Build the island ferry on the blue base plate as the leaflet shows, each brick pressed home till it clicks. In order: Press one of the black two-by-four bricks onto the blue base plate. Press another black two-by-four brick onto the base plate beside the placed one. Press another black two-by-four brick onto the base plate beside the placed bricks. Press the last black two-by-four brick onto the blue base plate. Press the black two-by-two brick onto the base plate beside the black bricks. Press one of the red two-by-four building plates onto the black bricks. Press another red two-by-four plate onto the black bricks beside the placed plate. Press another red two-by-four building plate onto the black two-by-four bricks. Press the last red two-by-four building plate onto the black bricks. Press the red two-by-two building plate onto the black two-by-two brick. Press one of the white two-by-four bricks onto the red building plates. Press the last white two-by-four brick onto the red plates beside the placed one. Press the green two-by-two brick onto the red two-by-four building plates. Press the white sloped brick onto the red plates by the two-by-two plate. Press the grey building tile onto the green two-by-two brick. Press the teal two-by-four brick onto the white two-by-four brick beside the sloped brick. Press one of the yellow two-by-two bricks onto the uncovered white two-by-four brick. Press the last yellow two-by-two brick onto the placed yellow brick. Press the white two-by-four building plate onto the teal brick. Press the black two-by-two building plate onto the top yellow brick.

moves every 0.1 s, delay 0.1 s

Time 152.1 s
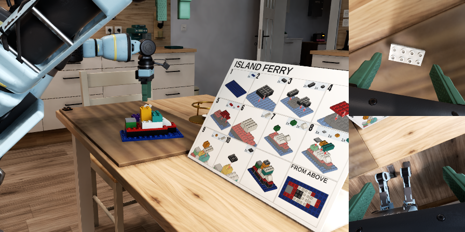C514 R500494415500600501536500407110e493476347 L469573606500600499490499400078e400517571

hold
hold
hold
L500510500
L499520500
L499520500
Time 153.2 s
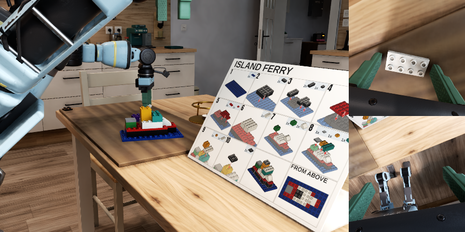C514 R500494415500600501536500407110e493476347 L469581605501600500491500400078e399520571

L500500500500500500473
hold
hold
hold
L500499498
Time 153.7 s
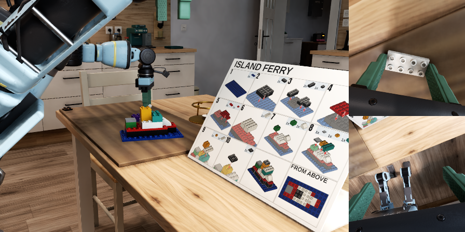C514 R500494415500600501536500407110e493476347 L469581606501600500491500400063e399520571

L501492490500499500500
L503485478
L506481462500497501500e493490501
L508480449499496501500e496490501
L509481441499495501500e499491500
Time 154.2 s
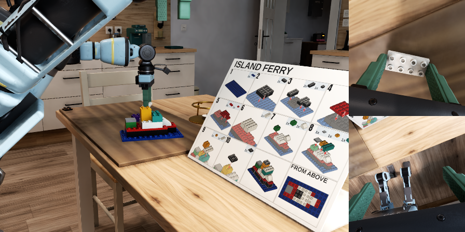C514 R500494415500600501536500407110e493476347 L471574594500600501494501400063e396517571

L509482439499494500500e502491499
L509480437499493500500
L509482438499493501500
L510483437499493501500
L510482437499493500500
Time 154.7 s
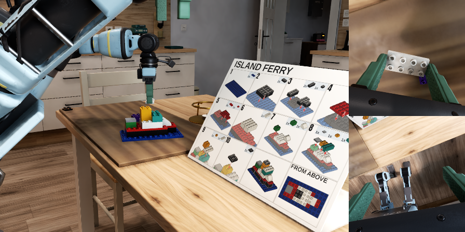C514 R500494415500600501536500407110e493476347 L477564561500600500506500400063e401512570

L510482438500493500500e525487490
L509483437500494501500e529484487
L510484437499494500500e532485484
L510486437499493500500e533488482
L508489445499494500500e531489481
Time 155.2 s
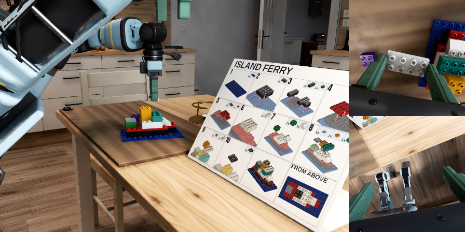C514 R500494415500600501536500407110e493476347 L483555527500600500518500402063e417505563

L507493455500495500500e525490483
L504502471499496500500
L502509484
L501508494
L501503498500500500500
